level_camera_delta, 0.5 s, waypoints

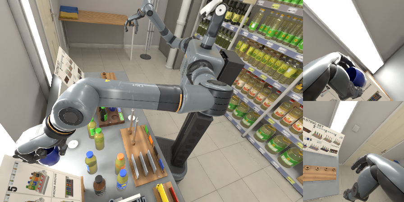R -103 359 1261, 1 100 0, -98 1 22, 60, tips 17 9 124, 27 85 125, 6 85 125, -13 40 67. L -222 422 217, 0 100 1, 97 0 23, 48, tips 17 -13 123, 26 -79 125, 6 -78 124, -14 -42 57. Base. Camera 815, 11 64 76, 99 -17 0

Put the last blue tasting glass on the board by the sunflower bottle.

R500501503500500500500t500500500i500499500m500500500r500500500 L499499504500500500485t501486498i499508499m500508498r500500500 B500500496
